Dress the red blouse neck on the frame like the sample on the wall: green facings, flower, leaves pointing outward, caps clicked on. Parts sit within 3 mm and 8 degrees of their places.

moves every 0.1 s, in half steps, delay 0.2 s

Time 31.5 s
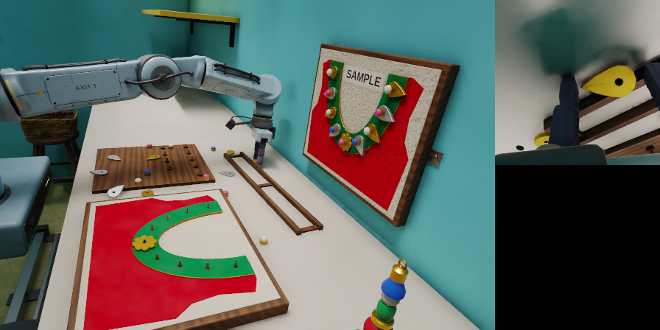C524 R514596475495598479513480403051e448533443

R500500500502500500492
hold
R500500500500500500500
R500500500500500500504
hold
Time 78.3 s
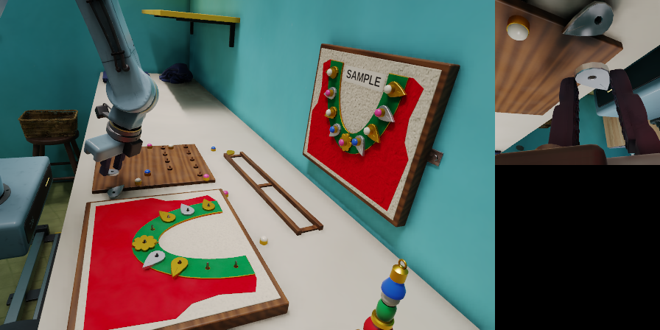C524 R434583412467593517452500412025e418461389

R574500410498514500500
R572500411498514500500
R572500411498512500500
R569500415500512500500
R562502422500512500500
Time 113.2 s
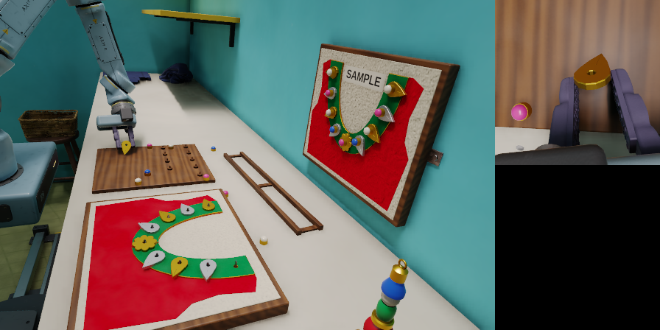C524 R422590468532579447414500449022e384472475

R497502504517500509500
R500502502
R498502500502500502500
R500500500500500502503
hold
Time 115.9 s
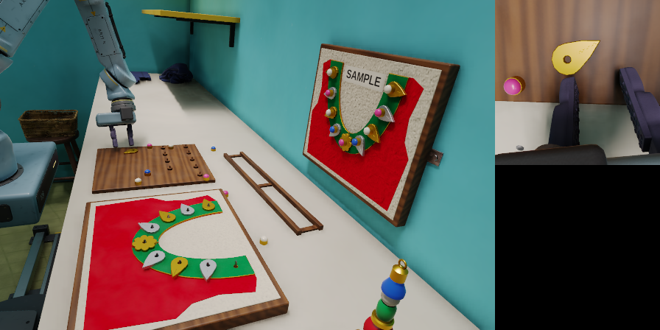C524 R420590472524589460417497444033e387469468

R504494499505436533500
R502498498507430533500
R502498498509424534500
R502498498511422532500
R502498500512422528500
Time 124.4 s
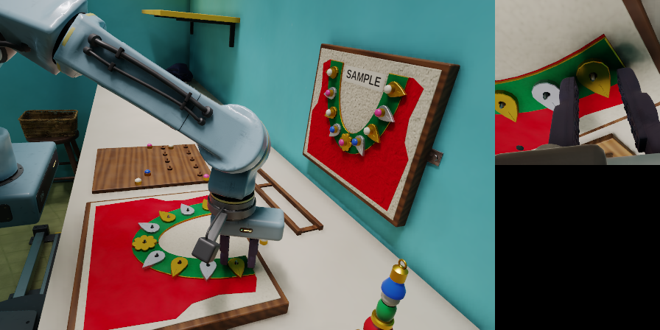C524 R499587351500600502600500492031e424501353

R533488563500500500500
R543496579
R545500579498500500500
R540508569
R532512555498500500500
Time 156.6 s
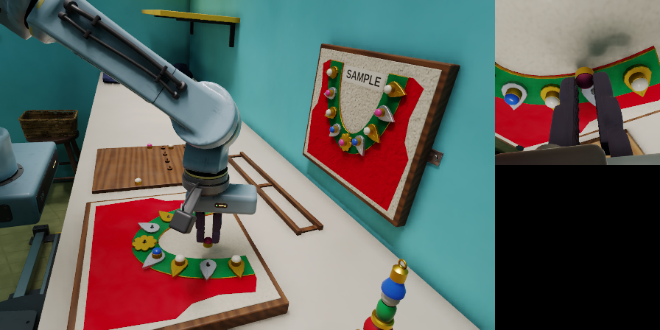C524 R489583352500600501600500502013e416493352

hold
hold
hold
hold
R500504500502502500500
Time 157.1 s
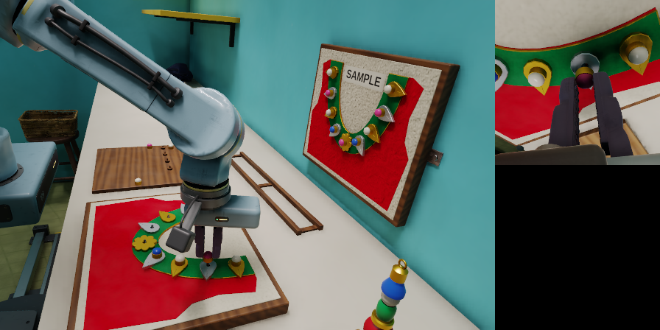C524 R490583348500600500600500502013e417494351

R500508500
R500512500502500500500
R500514500
R500516500
R500518500
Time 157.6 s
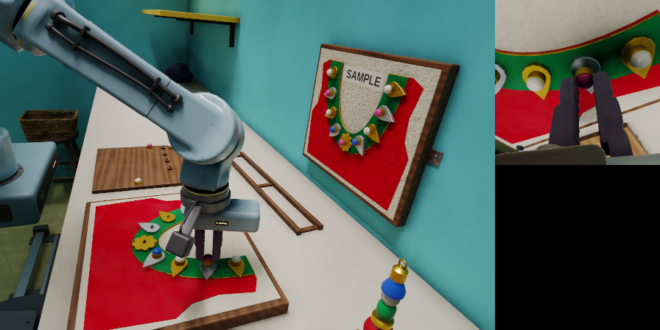C524 R490586348500600502600500502013e417495350

R500522500
R500526500
R500528500
R500524500
R500514500
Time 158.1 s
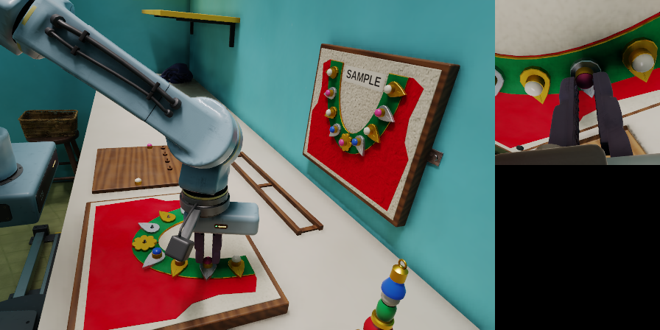C524 R490586348501600501600499502013e417496350

R500504500
R500502500
hold
hold
R500500500
R500498500
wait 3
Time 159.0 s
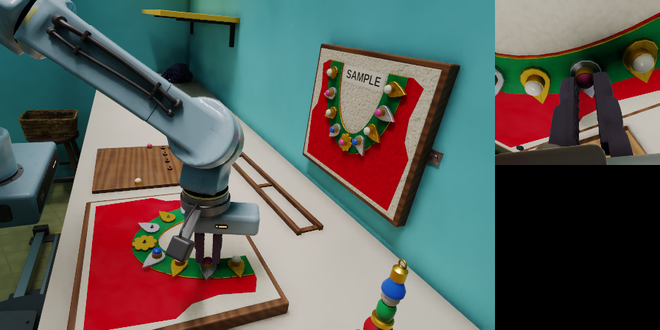C524 R490586348500600502600500502013e417495350

R500498500500500500510
R500498500500500500507
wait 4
R500494500
R500484502
R494474513e488484502
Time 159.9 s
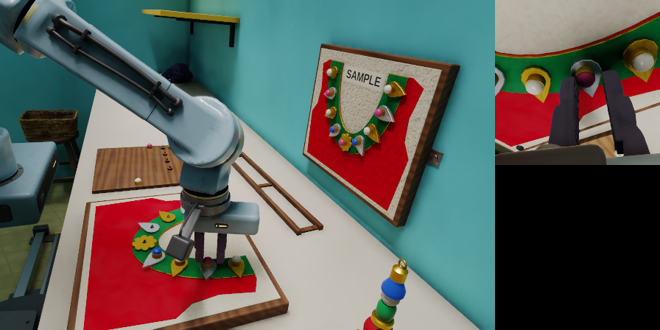C524 R490586348499600502600500502020e417495350

R486468528500502500500
R474474553500506500500
R464486578500508500500
R458496593500508500500
R455500599500508500500
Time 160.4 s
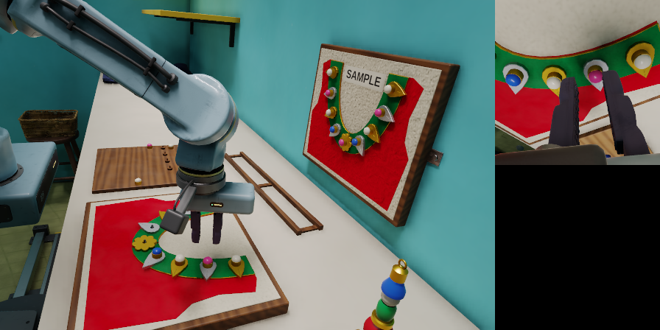C524 R486579357500600502600500499020e413486354

R453502602500510500500e492462539
R453502600500510502500e494466540
R453502600500510502500e499468546
R455502602500510500500e501468551
R453502602500510500500e502470553
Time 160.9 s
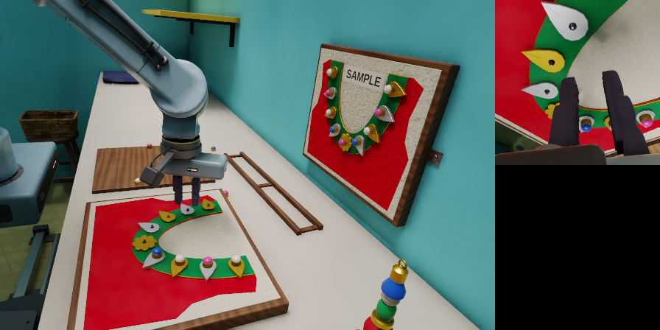C524 R473579383500600501600500490020e411476366

R453502602500510500500e504474555
R453502600500510500500
R455502601500510502500
R455502601500508502500
R455502602500508500500
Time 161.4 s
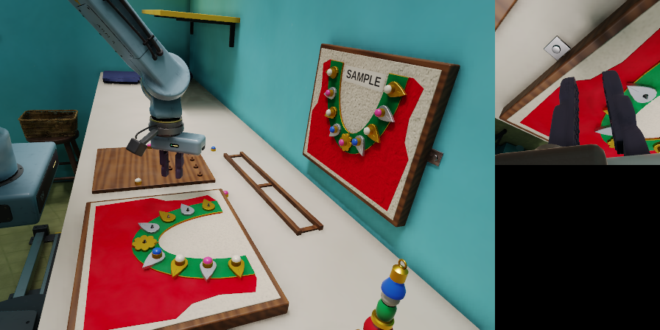C524 R461579411500600501598500481020e412469381

R455502599500510500500
R455502601500510500500
R453502602500510500500e509494564
R453500600500510500500e507496564
R455502601502510500500
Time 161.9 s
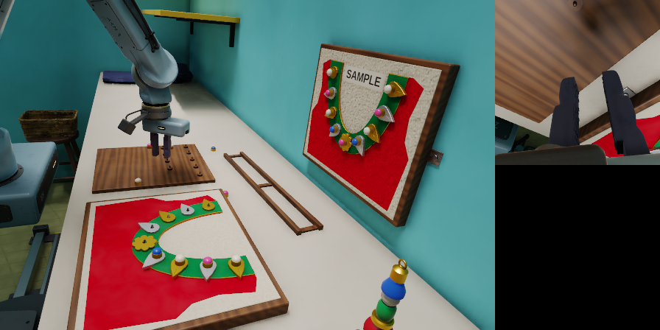C524 R448580439500600500596500473020e414465400

R455502601500508500500
R455502599500508500500
R457502597500510500500
R463508586500508500500
R470516566500506502500
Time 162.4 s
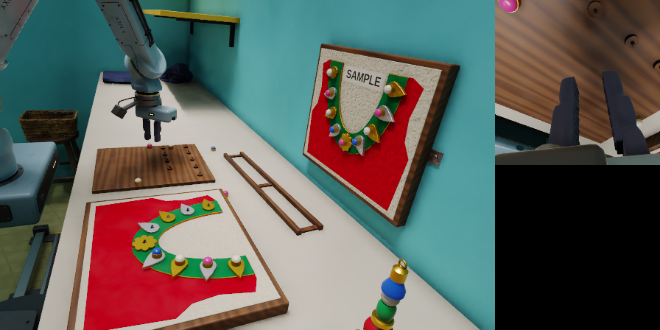C524 R436580466500600500593500465020e415465420

R482518540
R491516517502502500500
R497510504
hold
hold
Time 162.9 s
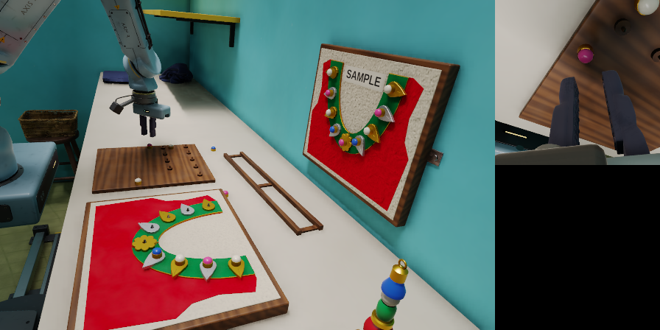C524 R430584479500600500592500460020e417468429

hold
R502510502
R503520505
R503526505
R502526500
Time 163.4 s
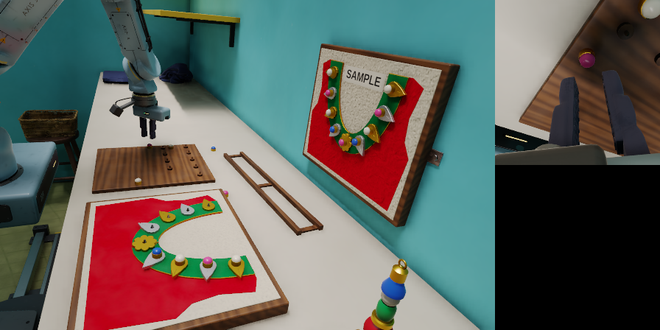C524 R430587479500600500592500460020e418470431

R502522500e515514508
R502516500
R502508500
hold
hold
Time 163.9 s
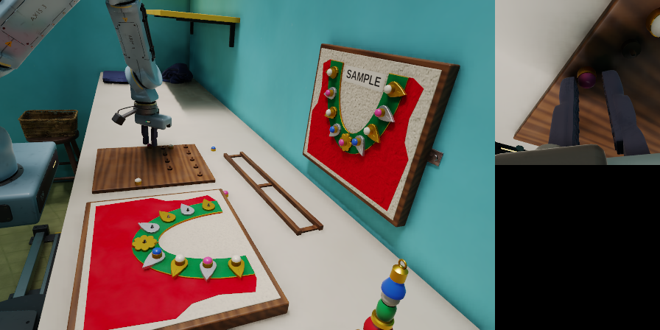C524 R431592479500600500592500461020e421473433

R500500500500500500480
hold
hold
hold
hold
hold
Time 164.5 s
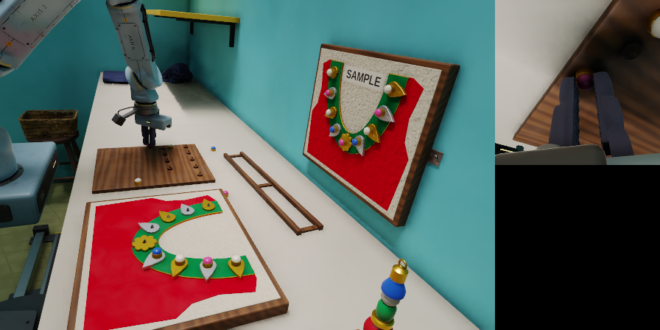C524 R431592479500600500592500461013e421473433

R500492500
R500482498
R501468492
R505460481
R511466453498502500500
R519478428498506500500
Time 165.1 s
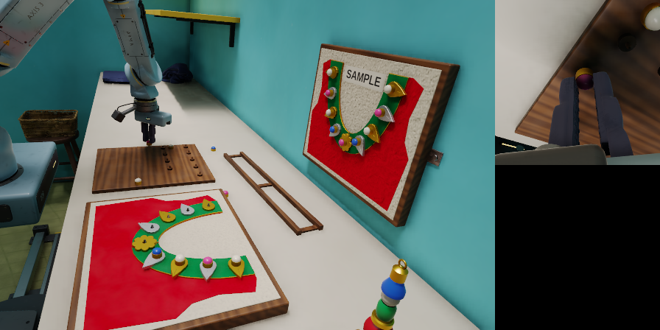C524 R431587478500600500592500461013e418469428

R526490407500508500500
R527498397500508500500
R528500393500508500500e491490426
R528500393500508500500
R530500391500506500500
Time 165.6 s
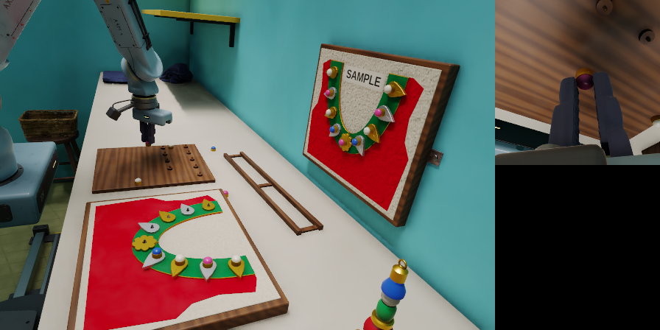C524 R437583456500600500589500455013e414464411

R528500391500508500500
R528500393500508500500
R528500395498508500500
R530500391498508500500
R530500391500508500500e484510429
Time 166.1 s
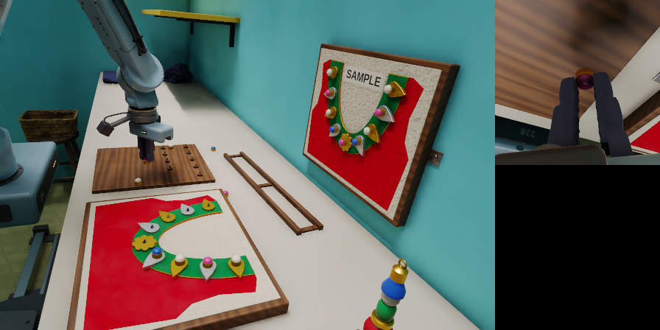C524 R445582427500600501586500449013e410463393

R530500391500508500500
R528500393500508500500
R528500395500506500500
R530500393500506500500
R530500393500508500500
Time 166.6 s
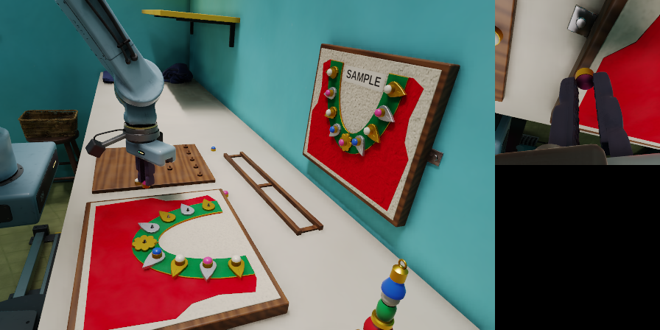C524 R453582397500600501582500443013e405467376

R528498393500508500500e486524441
R527500397500508500500e490526446
R526500409498508500500e495526455
R518502434e496520469
R510502457500502500500e499512482
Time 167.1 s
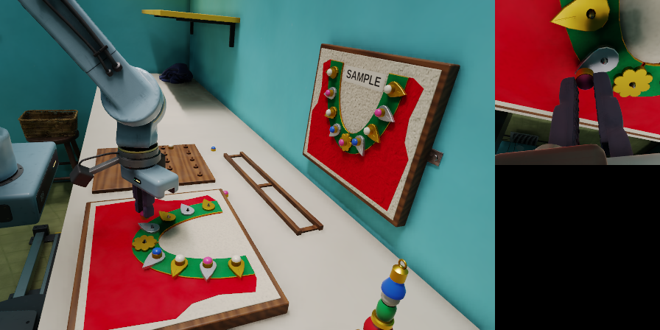C524 R460583368499600501578501437013e403473361

R507502481
hold
hold
hold
R500504500
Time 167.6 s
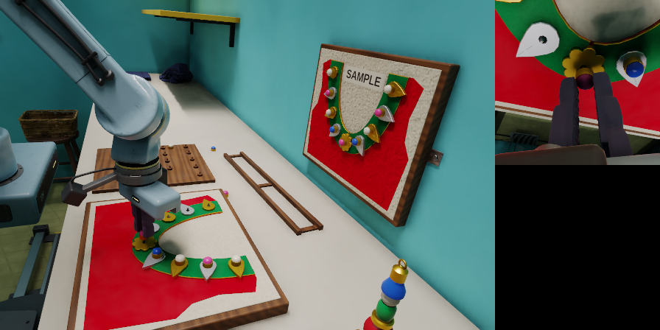C524 R463583361499600501577501436013e403475358

R500508500498500498500
R500512500
R500514502
R498516500
R498518500
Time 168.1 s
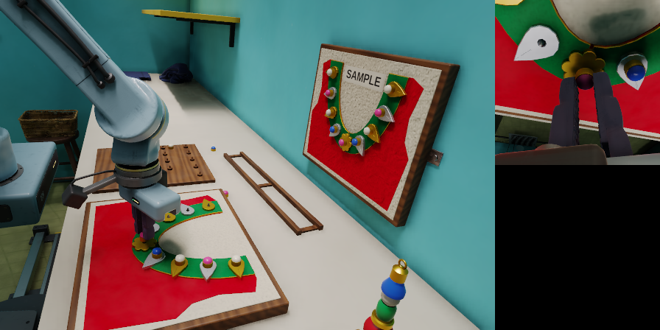C524 R463585361501600500577499436013e404476358

R500522500
R500526500
R500526500
R500524500
R500512500
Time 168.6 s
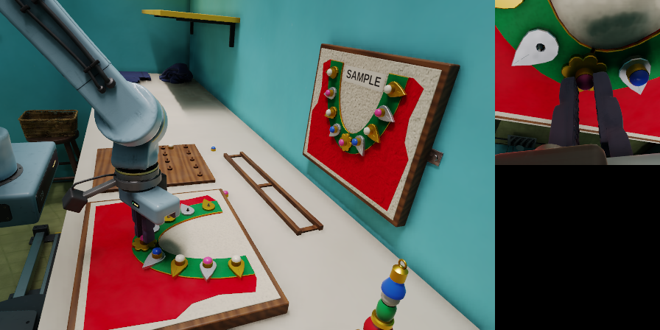C524 R462586361501600499577498436013e404476359

R500504500
R500500500
hold
hold
hold
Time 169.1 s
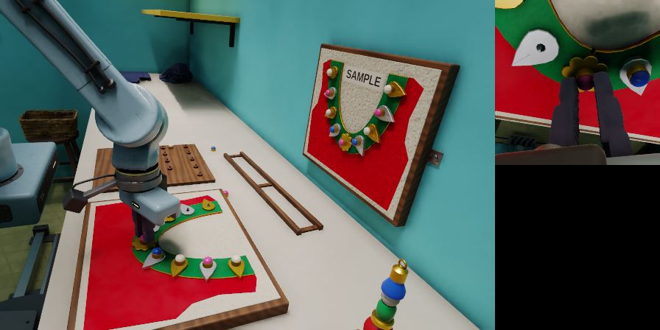C524 R462586361501600500577499436013e404476358

R500498500
hold
hold
hold
R500498500500500500510
R500498500500500500507
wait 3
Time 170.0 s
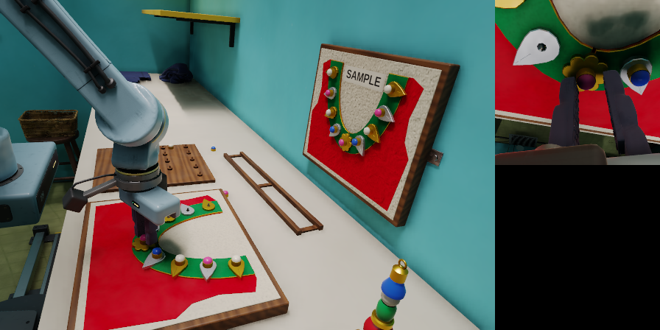C524 R462586361500600500577500436021e404476358

hold
R500492500
R497484504
R491476519
R484476540
R474482567
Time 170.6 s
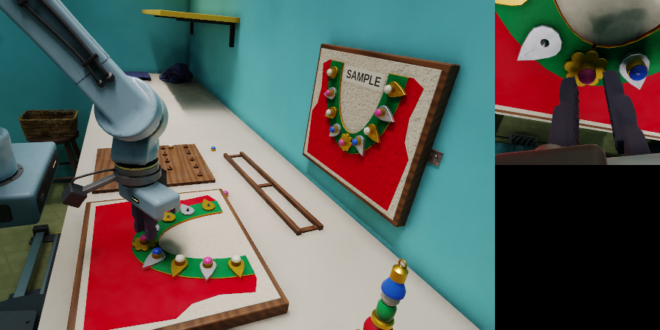C524 R462583362500600500577500436020e402474360

R467492590e496472544
R463500604e501474549
R460504605
R460502607
R460502605
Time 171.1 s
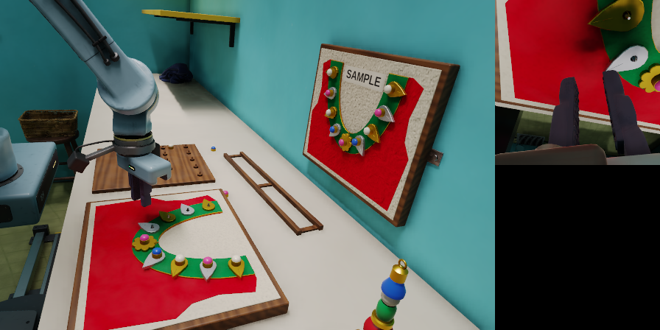C524 R453580386501600500577499436020e401466373

R460504605
R461504603
R466508594
R472514579
R482516552e520506527
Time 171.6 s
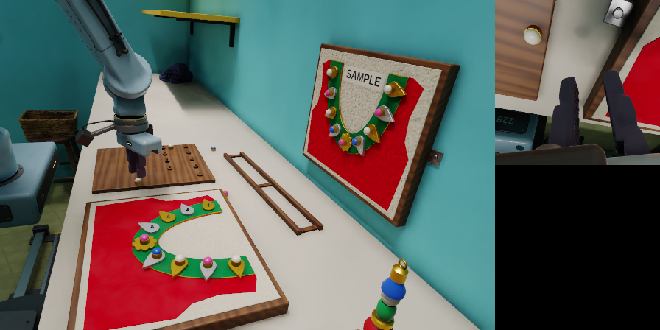C524 R442581414501600500577499436020e404461391

R490514525e517508511
R495508507e510506503
R499504504e504502501
R500500500e502502500
hold
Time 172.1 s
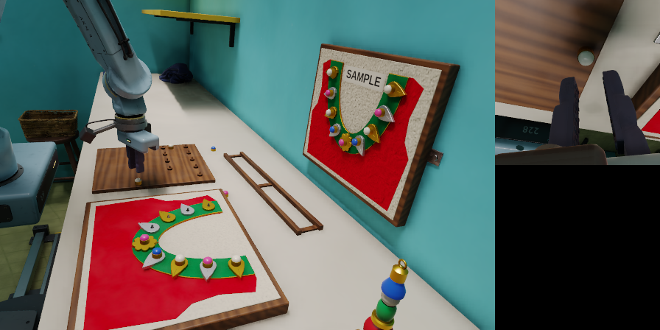C524 R440584422500600500577500436020e408462395

R500502500
R502510500500500502500
R504520503
R504526503
R500526502
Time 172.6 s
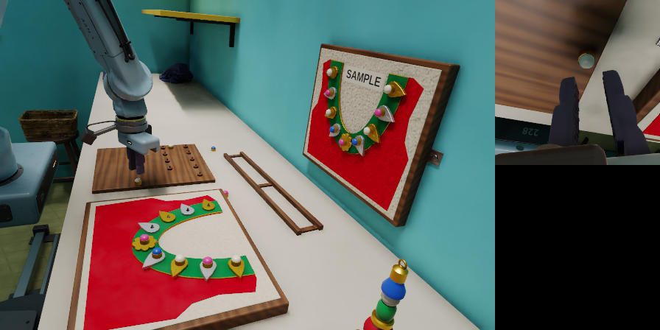C524 R440587422500600500577500436020e410463396

R500520500
R502514498
R502508498
hold
R500500500
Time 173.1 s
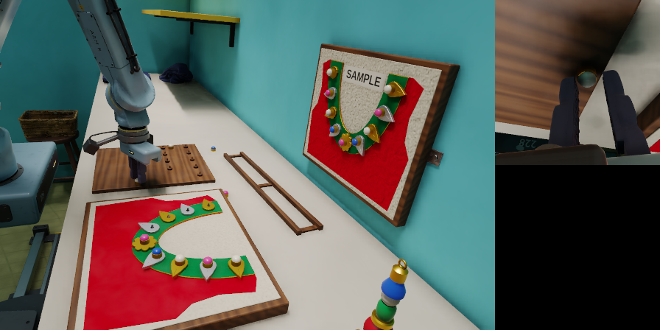C524 R440592422499600500577500436020e415466398

R500500500500500500480
hold
hold
hold
hold
hold
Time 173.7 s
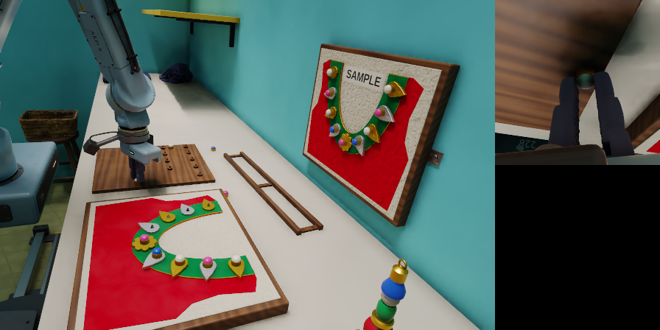C524 R440591422499600500577500436013e415466398

R500492500
R500482498
R505468493500506500500
R513460484500514500500
R528464462500530500500
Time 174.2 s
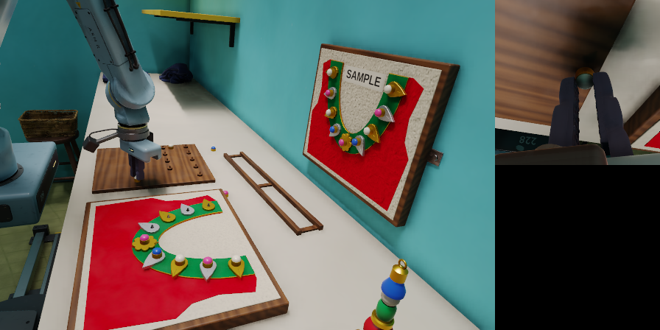C524 R441588421500600500576500435013e411464396

R544478438502546500500
R556490421502558500500
R562496410500566500500
R564500408500568502500
R564500408500568502500
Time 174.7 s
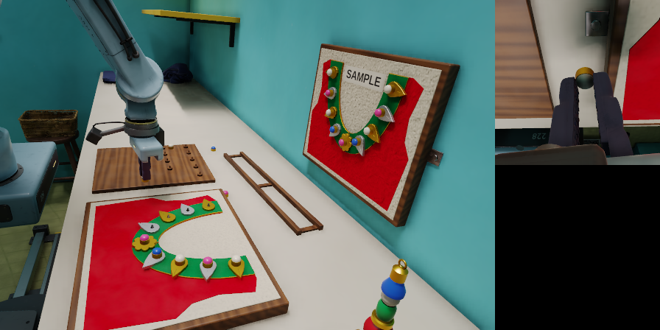C524 R453582404499600501540501408013e408464386

R561500414500564500500e517526464
R556500421498558500500e519526468
R544502438500544500500
R528504464500528500500
R513502484
